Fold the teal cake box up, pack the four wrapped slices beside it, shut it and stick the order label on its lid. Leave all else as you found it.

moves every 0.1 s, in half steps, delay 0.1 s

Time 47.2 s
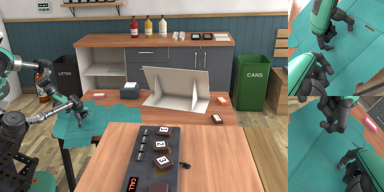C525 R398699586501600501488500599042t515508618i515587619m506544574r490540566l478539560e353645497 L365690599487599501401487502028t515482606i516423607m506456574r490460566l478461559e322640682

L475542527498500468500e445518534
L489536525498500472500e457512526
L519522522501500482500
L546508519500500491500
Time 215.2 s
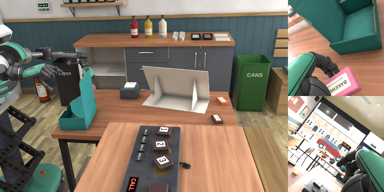C525 R400605522569572510571431510055t515499624i515594625m506543574r490540566l479539560e278608473 L397674661500600500452500588044t515483625i523424625m506424625r490458556l478458551e314627721

L473484464500474500500
L474482462500474500500
L473482460500474500500
L474484462500472500500
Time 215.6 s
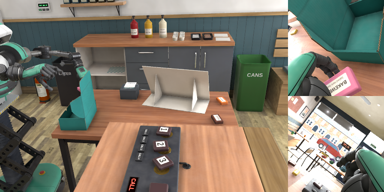C525 R400605522569572510571431510055t515499624i515594625m506543574r490540566l479539560e278608473 L391670653500600500437500577044t516483625i523424625m506424625r490458556l478458551e310625724

L475484461500472500500
L475486459499474503500
L475488459501474502500
L477490460500474500500
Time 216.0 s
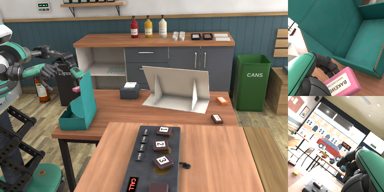C525 R400605522569572510571431510055t515499624i515594625m506543574r490540566l479539560e278608473 L386667645499600500423500563044t516483625i523424625m506424625r490458556l478458551e311625724

L478492457500474500500
L478496457500472500500
L481500458500472500500
L483504459500474500500
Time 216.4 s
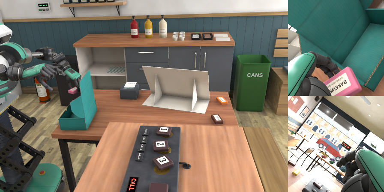C525 R400605522569572510571431510055t515499624i515594625m506543574r490540566l479539560e278608473 L381666636500600500411500547044t516483625i523424625m506424625r490458556l478458551e315628721

L483506459500474500500
L487510458500476500500e541522466
L492512453500478500500
L504514437500484500500
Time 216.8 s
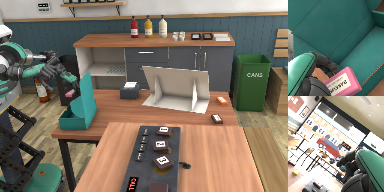C525 R400605522569572510571431510055t515499624i515594625m506543574r490540566l479539560e278608473 L378668627500600500404500529044t516483625i523424625m506424625r490458556l478458551e323633715

L514514416501490502500
L526512402
L531510395
L530512394e553514401
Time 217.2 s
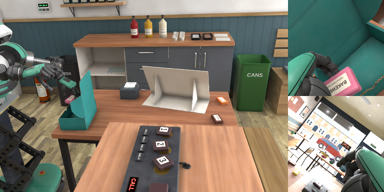C525 R400605522569572510571431510055t515499624i515594625m506543574r490540566l479539560e278608473 L382671609499600501403499523044t516483625i523424625m506424625r490458556l478458551e337640699

L529510396e544506405
L527508411e532504417
L521506431e521502435
L511504462497500499500
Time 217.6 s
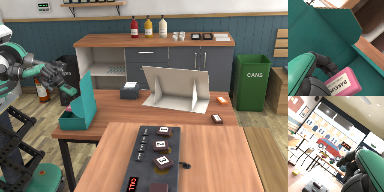C525 R400605521569572510571431510055t515499624i515594625m506543574r490540566l479539560e278608473 L389673588499600501403499523044t516483625i523424625m506424625r490458556l478458551e347642678

L505500487
hold
hold
hold
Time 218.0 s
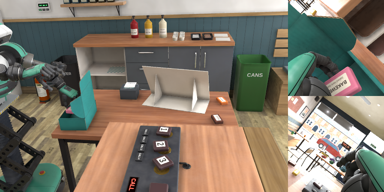C525 R400605522569572510571431510055t515499624i515594625m506543574r490540566l479539560e278608473 L390674585500600500403500523044t516483625i523424625m506424625r490458556l478458551e348642673

hold
L507526501
L516554501
L521574502
L518576501
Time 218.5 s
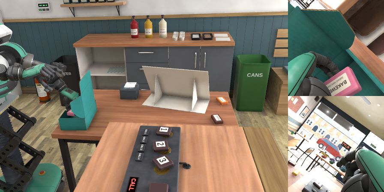C525 R400605522569572510571431510055t515499624i515594625m506543574r490540566l479539560e278608473 L392679585499600500403500523044t516483625i523424625m506424625r490458556l478458551e347644673

L511566499e490518498
L504548500e493510499
L500536500e496510500
L498528501
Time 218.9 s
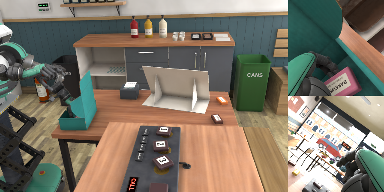C525 R400605522569572510571431510055t515499624i515594625m506543574r490540566l479539560e278608473 L394693585499600500403499523044t516483625i523424625m506424625r490458556l478458551e345649673

L500516500
Lt500488498i500505500r500499499
hold
hold
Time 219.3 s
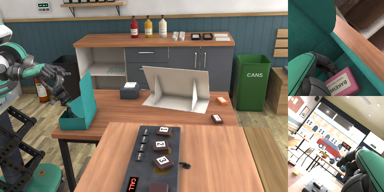C525 R400605522569572510571431510055t515499624i515594625m506543574r490540566l479539560e278608473 L394697585500600500403500523044t515483624i524424625m506424625r490457556l478458551e345650673

Lt500494499i500503499m500503499
Lt500501500i500500499m500501500r500501500
Li500499500m500499500
Lt500501500i500498500m500498500
Lt500502500i500497500m500497500
Lt500503500i500497500m500497500
Lt500505500i500495500m500495500r500501504l500502503
Lm500495500r500501503l500501503
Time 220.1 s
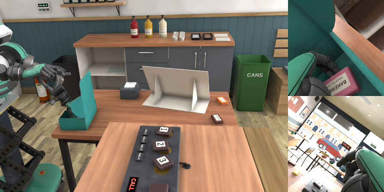C525 R400605522569572510571431510055t515499624i515594625m506543574r490540566l479539560e278608473 L394697585500600500403500523051t515487624i524421625m507421625r490458556l478458551e344650673

Lm500495500r500501507l501502506
Lt500501500m500498500l500500504
Li500499500
Lm500501500r500500502l500500502
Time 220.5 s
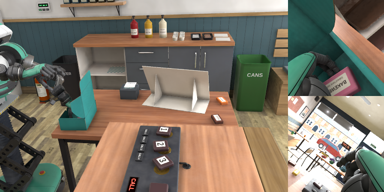C525 R400605522569572510571431510055t515499624i515594625m506543574r490540566l479539560e278608473 L394697585500600500403500523058t515490624i524417625m507416625r490460563l478460557e344650673

L499488503r500500502
L497466503r500500502
L497440503r500500502l501500501
L497420503
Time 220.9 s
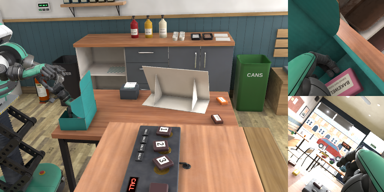C525 R400605522569572510571431510055t515499624i515594625m506543574r490540566l479539560e278608473 L394692585500600500403500523058t515490624i524417625m507417625r490460565l478460558e345649674

L493422508500498500500
L486438517500496500500l500501501e508476514
L476462533500494500500
L462478552501490502500
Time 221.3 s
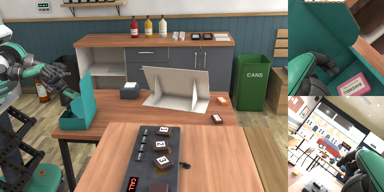C525 R400605521569572510571431510055t515499624i515594625m506543574r490540566l479539560e278608473 L392678588500600499402500521058t515490624i524417625m507417625r490460566l479461559e347644675

L449492565501486502500
L440496570502484499500
L441500562502484499500
L449500548501486502500
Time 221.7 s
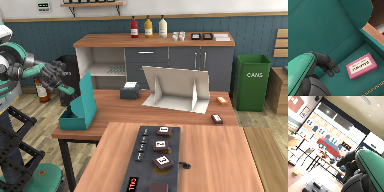C525 R400605522569572510571431510055t515499624i515594625m506543574r490540566l479539560e278608473 L380676602501600500401501511058t515490624i524417625m507417625r490460566l478461560e342645686

L466502531501490502500
L484502514
hold
hold
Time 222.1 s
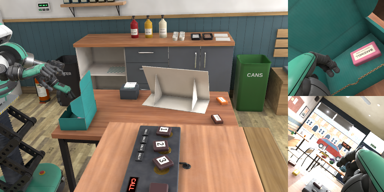C525 R400605522569572510571431510055t515499624i515594625m506543574r490540566l479539560e278608473 L374676607500600500400500505058t515490624i524417625m507417625r490460566l478461560e339646692

hold
L500518500t500495500i500506500m500505500e497498503
L500536500
L498544501t500495500m500505500
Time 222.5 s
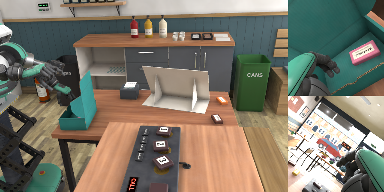C525 R400605522569572510571431510055t515499624i515594625m506543574r490540566l479539560e278608473 L374679607500600500400500506054t515488624i524419625m507419625r490460566l478461560e338646692

L498542501t500496500i500505500m500505500
L500526500t500496500i500505500m500505500
Lt500496500m500505500
L500500500t500496500i500504500m500505500
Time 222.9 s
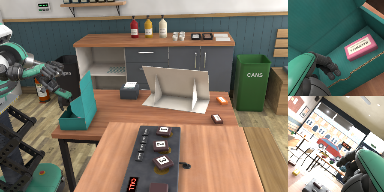C525 R400605522569572510571431510055t515499624i515594625m506543574r490540566l479539560e278608473 L374686607500600500400500506042t515483624i524426625m506425625r490460566l478461560e336648693

Lt500496500i500504500m500505500
Lt500496500i500504500m500505500
Lt500496500i500504500m500505500
Lt500495500i500504500m500505500
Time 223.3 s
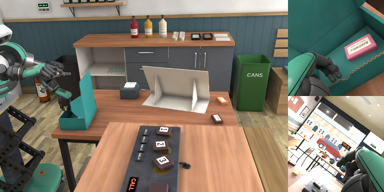C525 R400605522569572510571431510055t515499624i515594625m506543574r490540566l479539560e278608473 L374686607500600500400500506033t515479625i524431625m506431625r490460566l478461560e336648693

Lt500495500i500504500m500505500
Lt499495500i500504500m500505500
Lt499495500i500504500m500505500
Lt500495500i500504500m500505500
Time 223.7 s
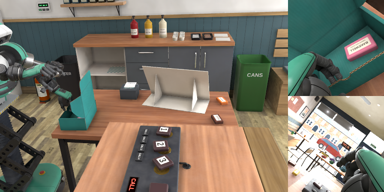C525 R400605522569572510571431510055t515499624i515594625m506543574r490540566l479539560e278608473 L374686607500600500400500506022t515473625i524435625m506437625r490460566l478461560e336648693

Lt500495500i500504500m500505500
Lt500495500i500504500m500505500
Lt500495500i500504500m500505500
Lt500495500i500504500m500505500
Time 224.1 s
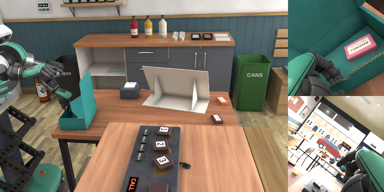C525 R400605522569572510571431510055t515499624i515594625m506543574r490540566l479539560e278608473 L374686607500600500400500506011t515467625i524440625m506443625r490460566l478461560e336648693

Lt500495500i500504500m500500499
Lt500495500i500505500m500499500
Lt500495500i500505500
Lt500494500i500505500
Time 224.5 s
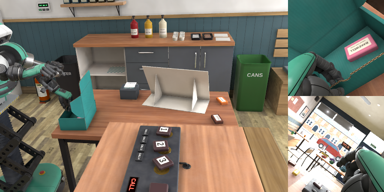C525 R400605522569572510571431510055t515499624i515594625m506543574r490540566l479539560e278608473 L374686607500600500400500506002t515462625i524445625m507444625r490460566l478461560e336648693

Lt500495498i499501499m500502499 B500505499
Lt501488495i498505497m499506497r500500498l501500498 B500513496
Lt502482492i497508496m499509496r500500497 B500523493
Lt502481492i498510496m499509496l501499497 B501531490
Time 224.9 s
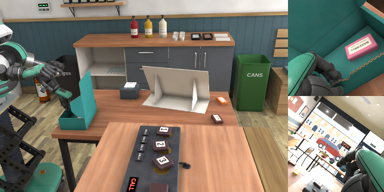C525 R400606523569572510571431509055t515499624i515594625m506543574r490540566l479539560e278608475 L374686609500600500400500506000t515459624i524446625m506445625r490460565l479461559e337648695

Lr500500497 B501540488
Lr500500497l501500497 B501547486
Ll500500498 B500553484
Lr500500497l500500498 B501557482
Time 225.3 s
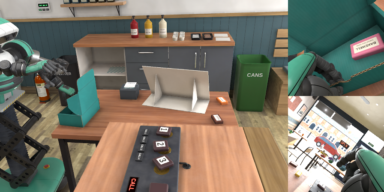C525 R398605537569572507572431507055t515499624i515594625m506543574r490540566l479539560e274608491 L376686623500600500401500510000t514459624i524448625m506445625r490460561l479460555e341648708

Li498507497m499510495l500500498 B501561481
B502564480
Lt504482492r500499497l500499498 B501565480
B501564480
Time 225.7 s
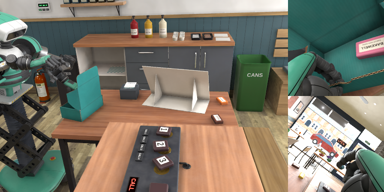C525 R396605556569572503572431503055t515499624i515594625m506543574r490540566l479539560e270608517 L379686644500600500401500516000t513459624i524448624m506444625r490460559l479460553e348648730

B501561481
B502558482
Lr499499499l500499499 B501554483
B501548485
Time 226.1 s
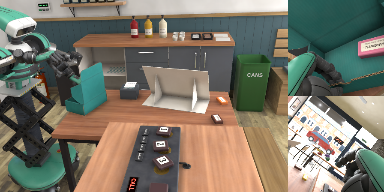C525 R395605575569572499572431499055t515499624i515594625m506543574r490540566l479539560e266608543 L382686664500600500402500522000t513459624i523449624m506444625r490459557l478459552e357648752

B500541487
Lt505481493r500498499 B500533490
B500525493
B501516495
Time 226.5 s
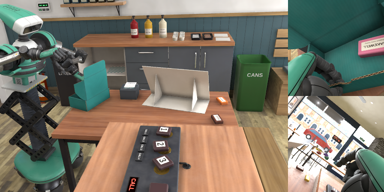C525 R395605588569572497572431496055t515499624i515594625m506543574r490540566l479539560e265608562 L386686677500600500403500525000t513459624i523449624m506444625r490457556l478458551e364648767

B500507497
B499507495
B497516489
B496528479
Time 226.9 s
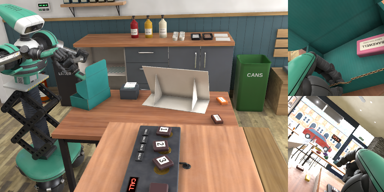C525 R394606589569572496572431495055t515499624i515594625m506543574r490540566l479539560e265608567 L386686678500600501404500526000t514459624i523448624m505444625r490457556l478458551e366648770

B494539472
B493547466
Lt505482492m500511494 B493552463
B493553461
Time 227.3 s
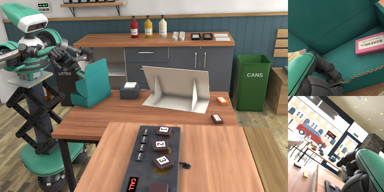C525 R386605598569572490571431489055t515499624i515594625m506543574r490540566l479539560e256608584 L386686687500600500406500535000t514459624i524448624m505444625r490457556l478458551e374648779

B493551462
B494546465
B495539471
B496530478
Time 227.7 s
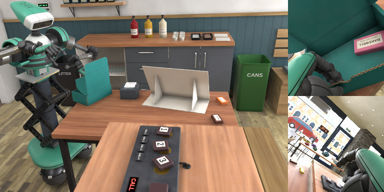C525 R378605609567572482570431481055t515499624i515594625m506543574r490540566l479539560e247608609 L388686698500600500411500545000t515459624i524448625m506445625r490457556l478458551e385648790

B497519486
B498509493
B499507493
B499515484
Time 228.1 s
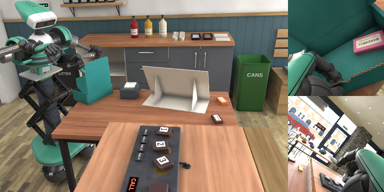C525 R375605613566572480569431479055t515499624i515594625m506543574r490540566l479539560e244608620 L388686701500600500412500548000t515459624i524448625m506445624r490457556l478458551e391648794

B499528472
B499539461
B499547453
B500553447
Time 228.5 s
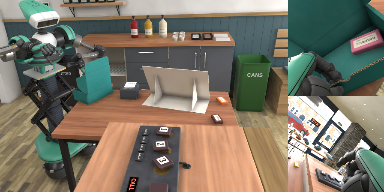C525 R368605616564572474566431472055t515499624i515594625m506543574r490540566l479539560e239608634 L390686703500600500417500556000t515459624i524447625m506445624r490457556l478458551e399648796

B500557442
B500558440
B500558441
B500555444
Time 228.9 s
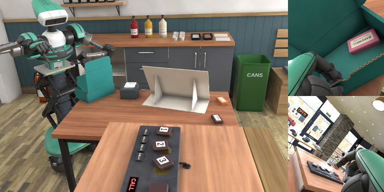C525 R358605626559572463561431461055t515499624i515594625m506543574r490540566l479539560e234608665 L394686708500600500428500569000t516459624i524447625m506446624r490457556l478458551e418648798

B499550449
B499542456
B499533466
Lt503482493i497509496m499508496 B499523476
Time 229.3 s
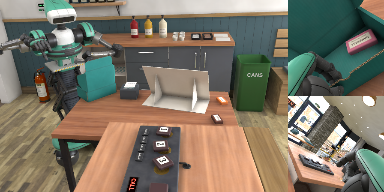C525 R351605637553572455555431453055t515499624i515594625m506543574r490540566l479539560e233608694 L398686712500600500438500579000t516459624i524446625m506446624r490457556l478458551e436648797

B499512488
B500507492
B500512486
B501525472
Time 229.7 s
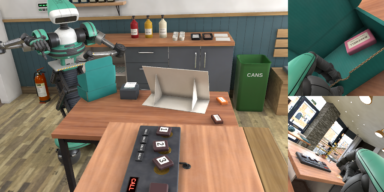C525 R348605639551572453553431451055t515499624i515594625m506543574r490540566l479539560e234608703 L399686712500600500442500581000t515459624i523446625m506446624r490457556l478458551e442648796

B502538459
B503548449
B503554441
B504558436
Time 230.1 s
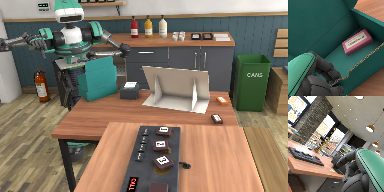C525 R343605647545572447546431445055t515499624i515594625m506543574r490540566l479539560e237608722 L403686713500600500453500588000t516459624i523445625m506447624r490457556l478458551e454648791

Lt502483493i499511496m500507497 B505559434
B505557436
B504552441
B503545449
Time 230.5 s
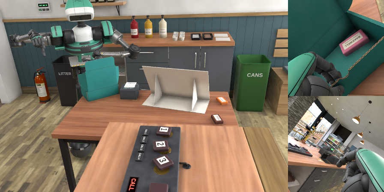C525 R337605659533572439534431437055t515499624i515594625m506543574r490540566l479539560e247608753 L408686713500600500470500595000t516459624i524445625m506447624r490457556l478458551e473648780

B502536460
Lt500482493m499505497 B501524473
B500511487
B501509489
